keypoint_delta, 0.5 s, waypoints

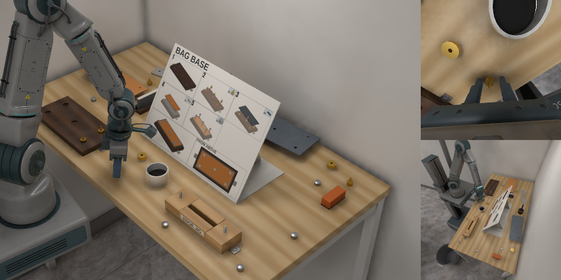R -264 1183 1382, -14 99 -1, 9 0 -100, 35. Base. Camera 1202, 0 62 79, 100 0 0

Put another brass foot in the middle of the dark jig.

R500499501503501464497501534
